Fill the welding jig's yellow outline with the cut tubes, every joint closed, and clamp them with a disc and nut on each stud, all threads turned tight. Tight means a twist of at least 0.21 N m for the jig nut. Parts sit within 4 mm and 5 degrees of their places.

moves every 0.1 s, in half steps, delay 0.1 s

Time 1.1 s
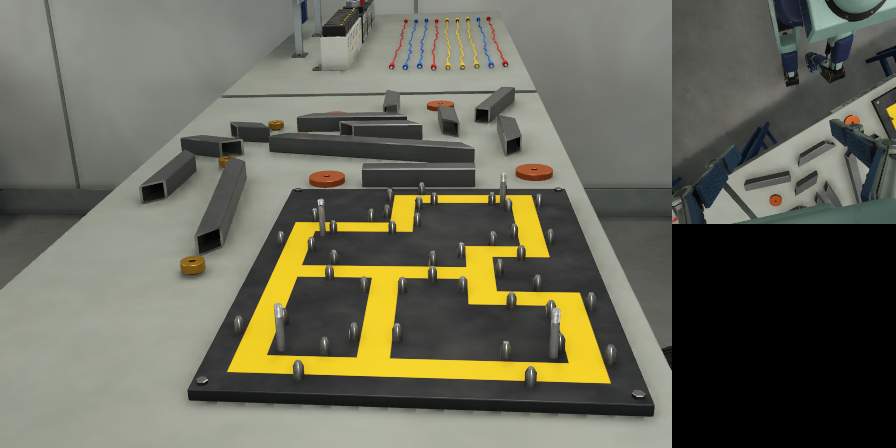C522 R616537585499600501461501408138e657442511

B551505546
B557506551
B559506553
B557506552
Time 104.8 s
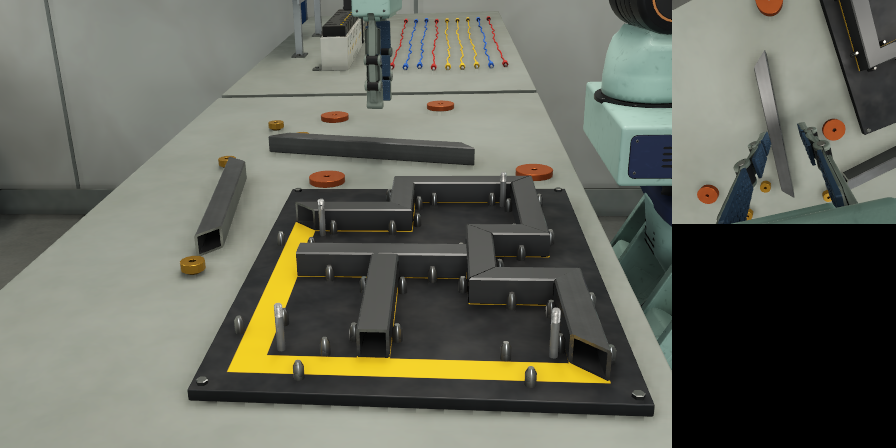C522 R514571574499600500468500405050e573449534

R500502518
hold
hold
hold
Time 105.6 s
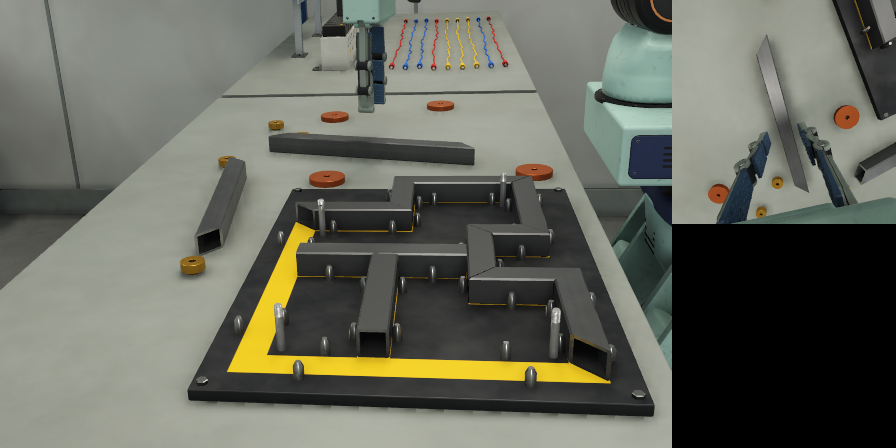C522 R510578578500600501465501406050e565453535

R496578502
R501554502
R502526499
hold
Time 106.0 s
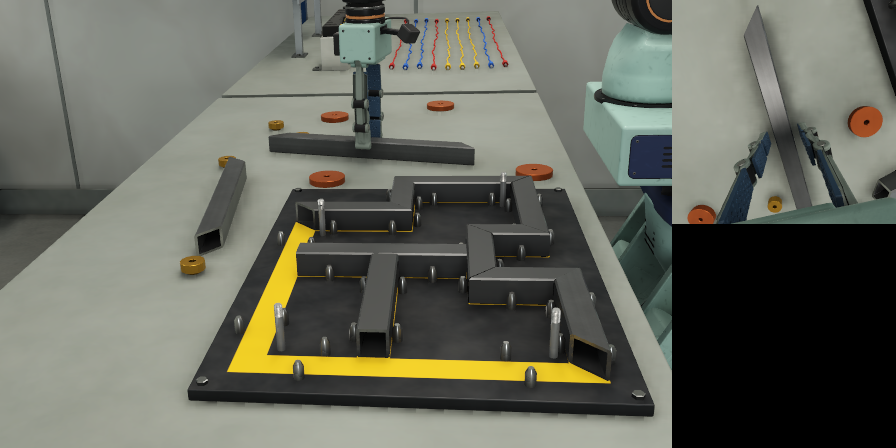C522 R510591578500600501465501406050e557458537

hold
R500500500500500500460
R500500500500500500460
R500500500500500500460
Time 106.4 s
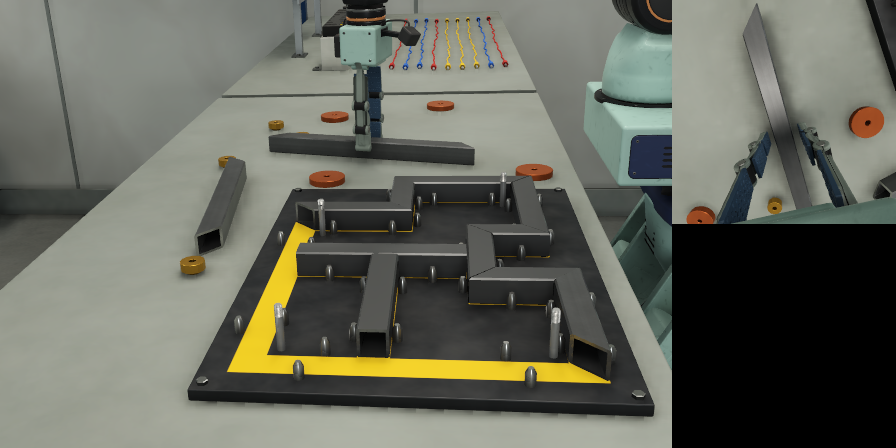C522 R510591578500600501465501406042e557458537

R500500500500500500460
R500500500500500500470
hold
hold
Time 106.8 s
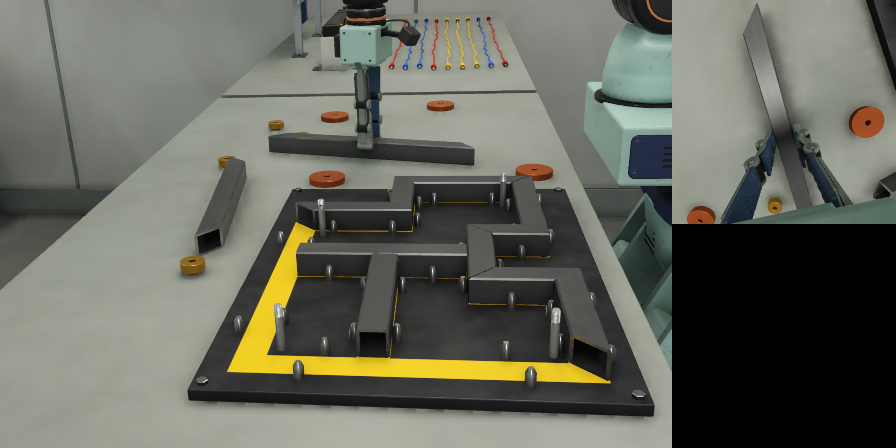C522 R510591578499600502465501406030e557458537

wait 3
R500472500
R499442494500502500500
R490412471501510502500
R484402441500518500500
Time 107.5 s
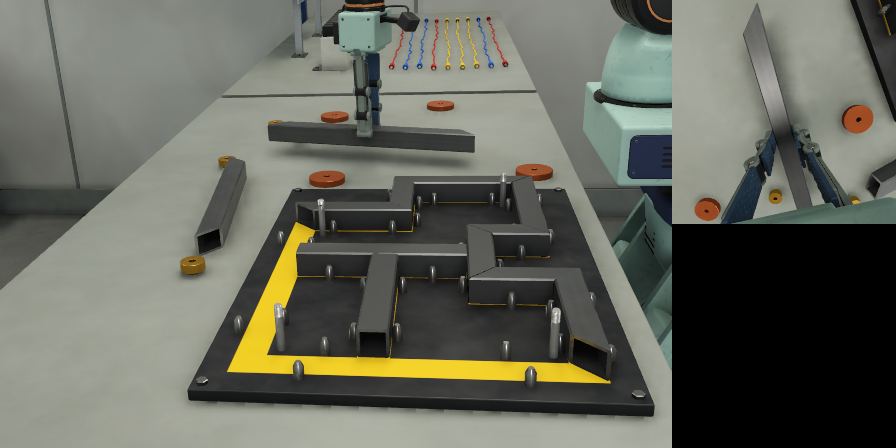C522 R509581576500600501462501408030e564453534

R475422405500528500500
R470454383500534500500e531486446
R469478370500536500500
R468490369498536501500
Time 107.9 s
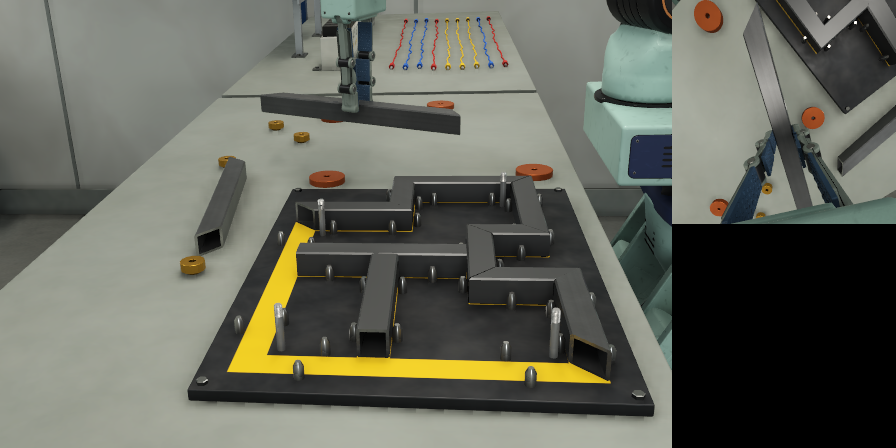C522 R503569551500600502440502420030e571450523

R469496370498538501500
R469496370498538501500
R469494366498538501500
R468494369498538501500
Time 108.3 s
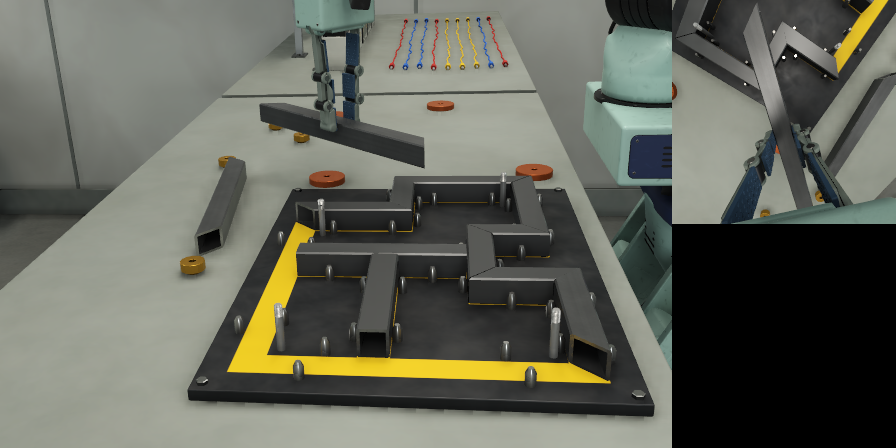C522 R496570522500600502418501442030e570452511

R469494370498538501500e490526436
R470496372498538501500
R468494369499538503500
R468494369499538503500
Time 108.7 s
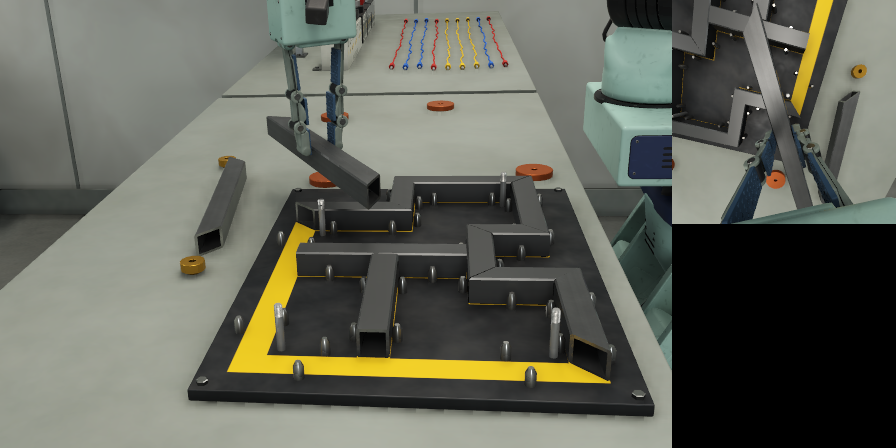C522 R489569493500600502405500470030e568459497

R469496370498536501500
R469496370498538501500
R470498372498538501500
R471502380499534503500
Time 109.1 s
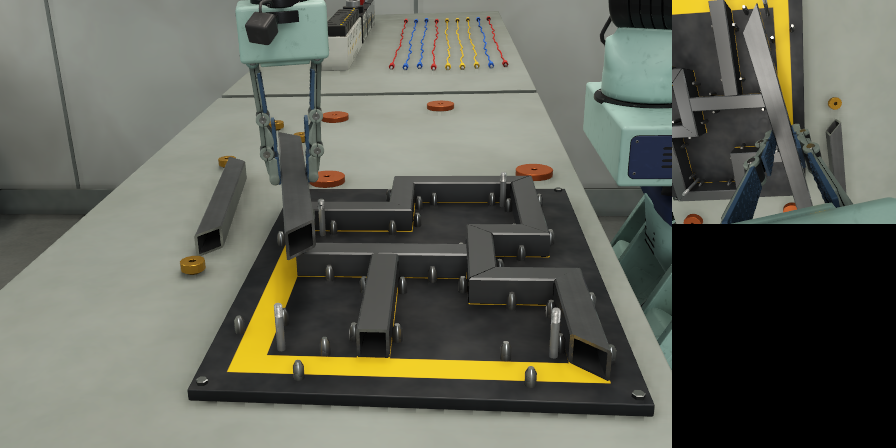C522 R482570464500600502400500499030e563471483

R478514415499524503500
R488522450496514502500
R496514482496506502500
hold
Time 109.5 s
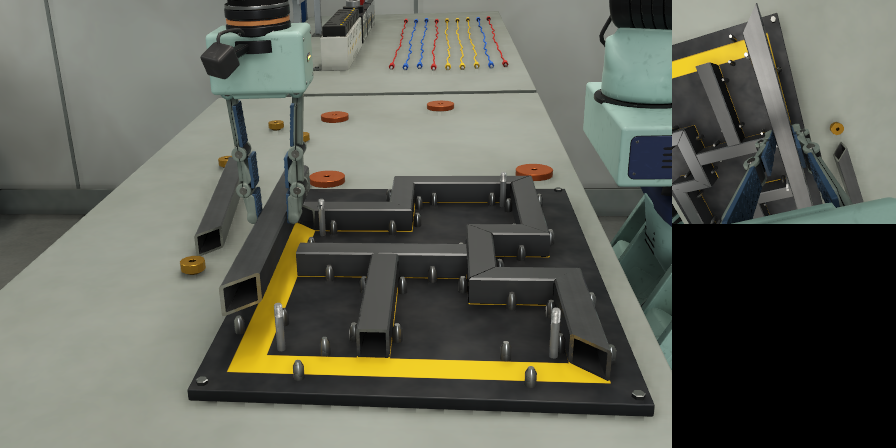C522 R479575451499600501401499512030e560479477

R499492503
hold
R498498501
R501512502
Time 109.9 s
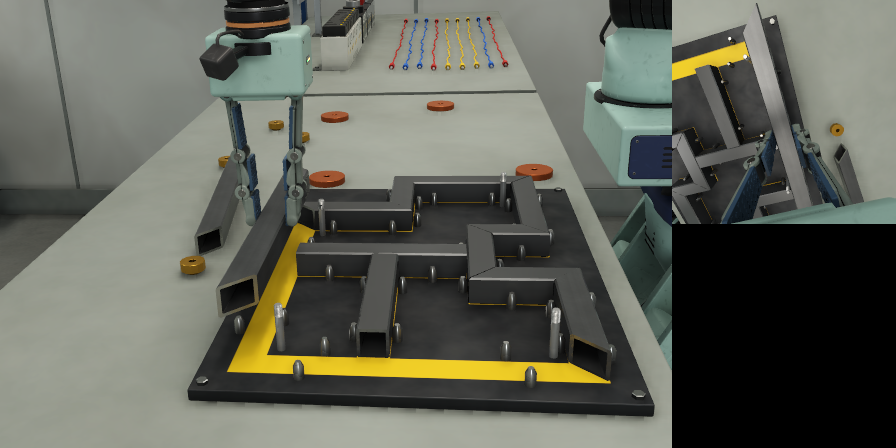C522 R479575451499600501401499512030e560479477

R501524502
R501526502e496514488
R500522500
R503520501
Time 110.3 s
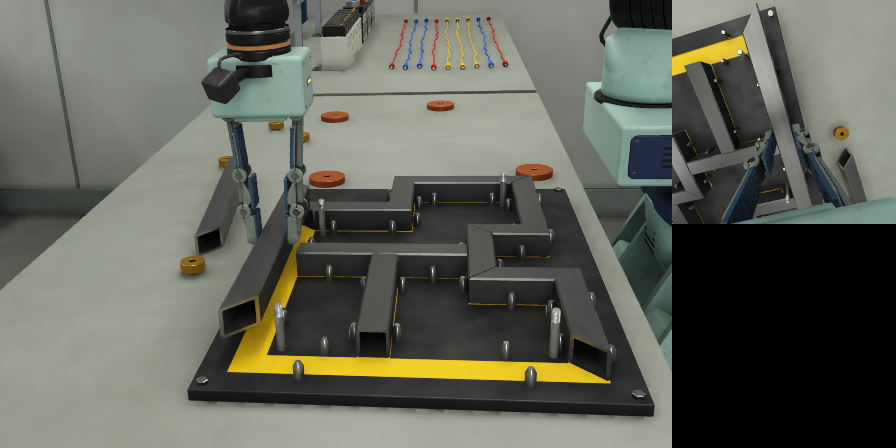C522 R479581451499600501401499512030e559482475

R504518504
R504516503
R503516501
R502512499
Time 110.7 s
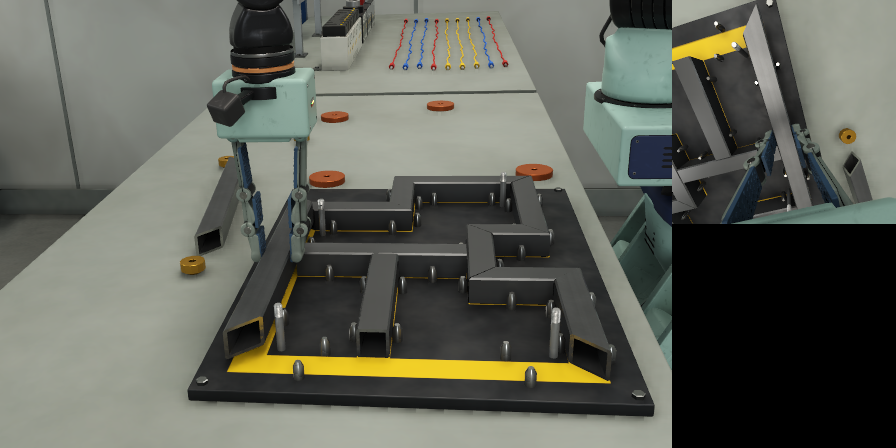C522 R479586452499600501401499512030e559483474

R500508500
hold
hold
R501500502500500500510
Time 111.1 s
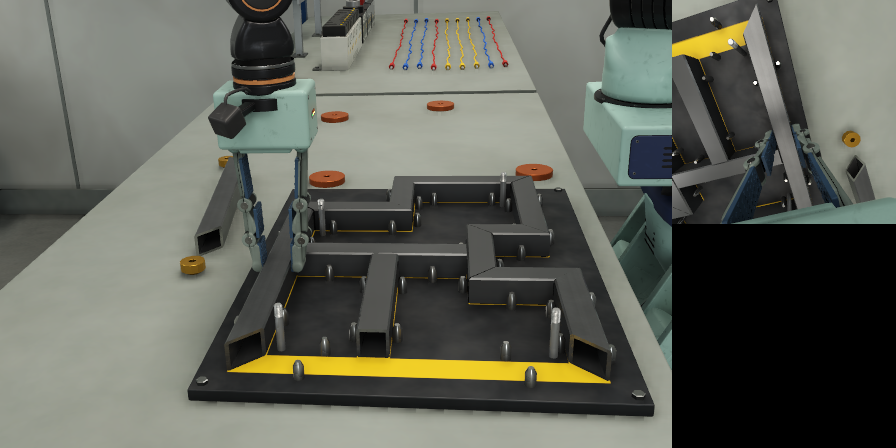C522 R479588451499600501401499512030e558484474

R501500502500500500508
hold
hold
R502496499
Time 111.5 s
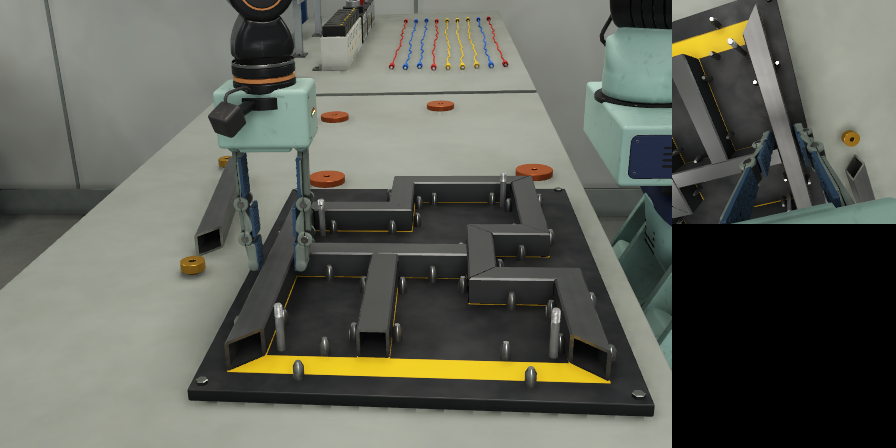C522 R479588452499600501401499512038e558484474

R500474500
R498450505
R488440535500498500500
R474444569500496500500
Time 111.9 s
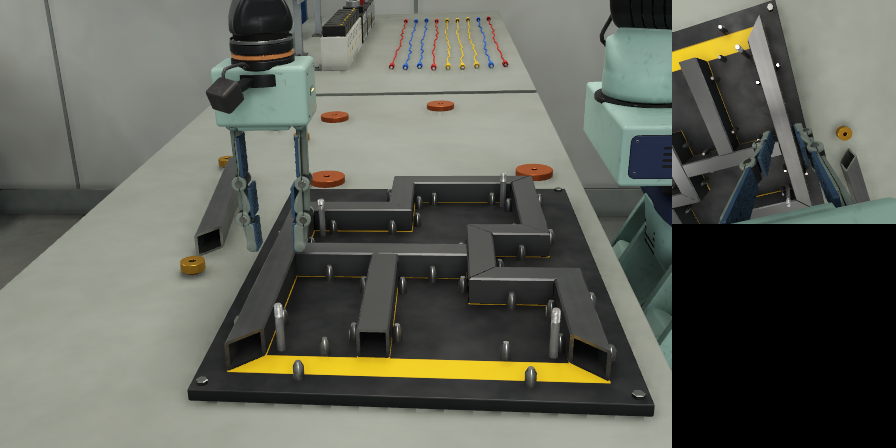C522 R478579455499600501401499512038e559480477

R464466598499496498500
R458490613499494498512
R456500618500494500500
R457500620500494500500
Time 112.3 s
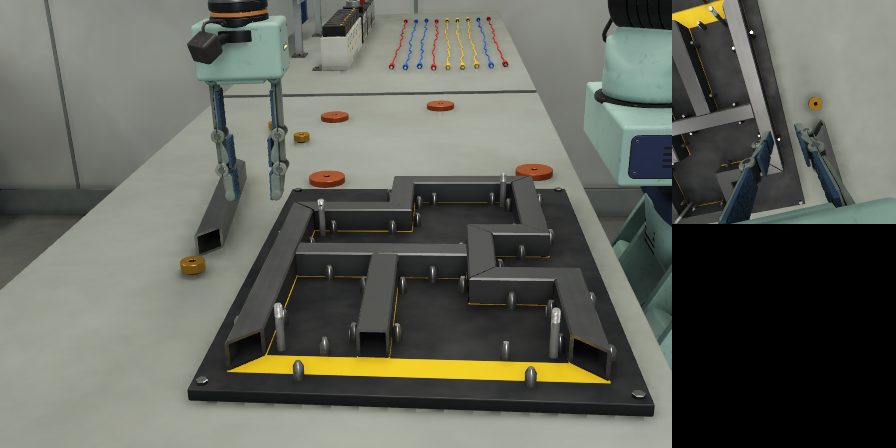C522 R469574478499600500400499508049e553476487

R457500620502494499500
R458500617503494501500
R458502617501494502500e462512546
R462500606500494500500
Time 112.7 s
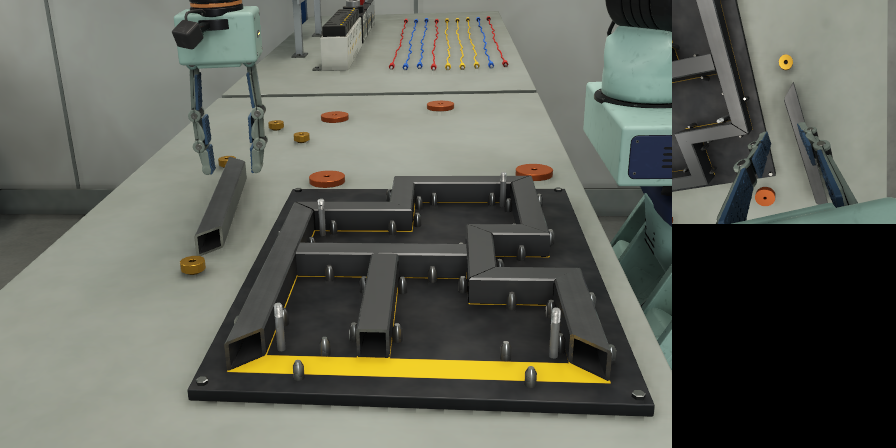C522 R460574504499600501400499503050e544478498

R470502584500496500500
R479504557
R489502528501498502500
hold
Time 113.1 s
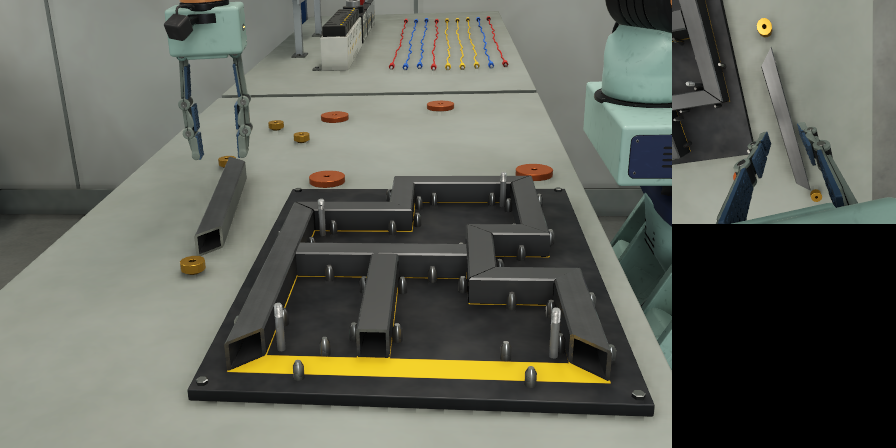C522 R455575518500600500400500500050e539480505

hold
hold
R500530509
R499562516
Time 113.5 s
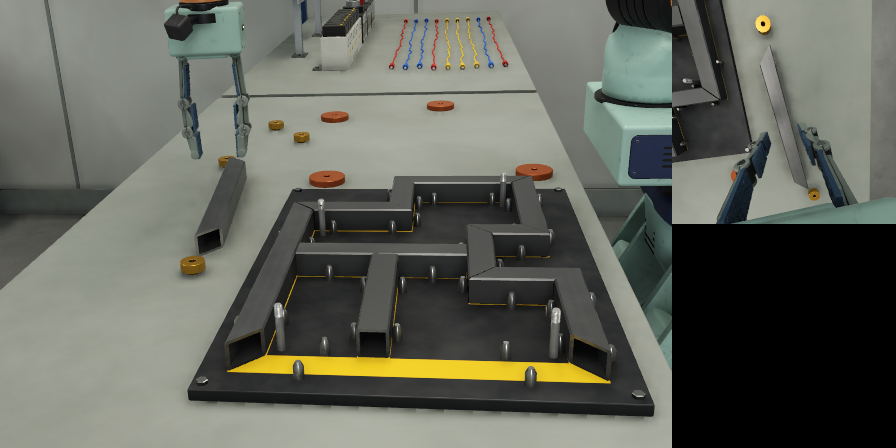C522 R455577519499600501400499500050e539481505

R499578512
R499568503
R500542500
hold
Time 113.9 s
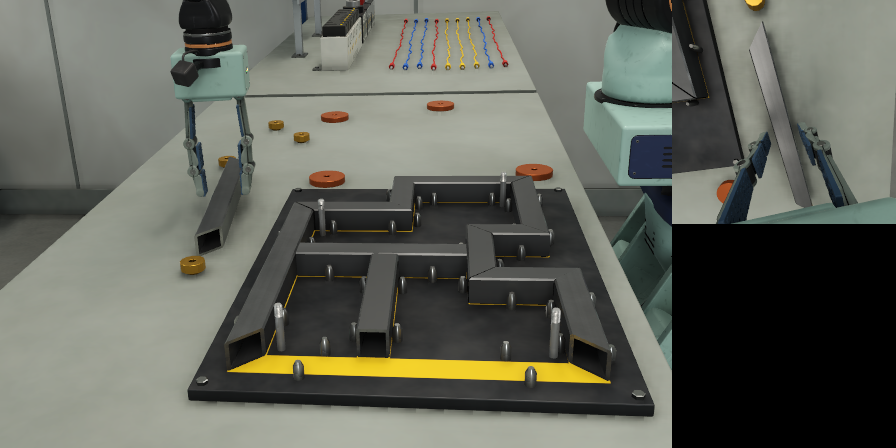C522 R455591520500600501400500500050e535486505

hold
R500498500500500500460
R500500500500500500460
R500500500500500500460
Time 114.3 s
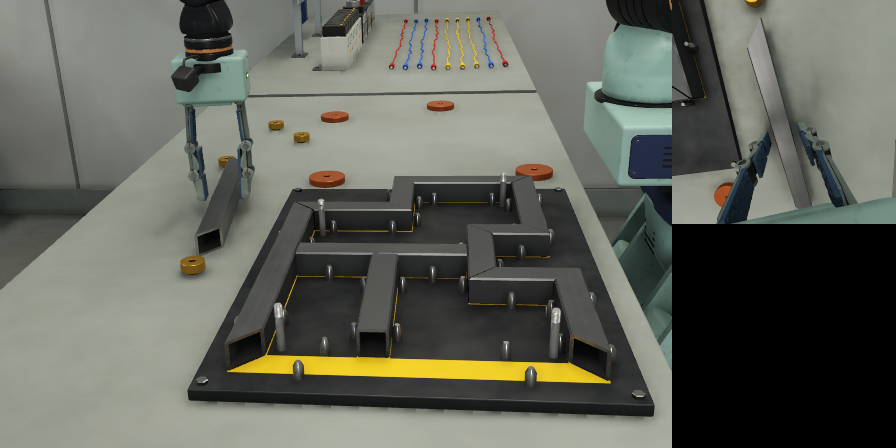C522 R455591520499600501400499500039e535486505

R500500500500500500461
hold
hold
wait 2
R500470500
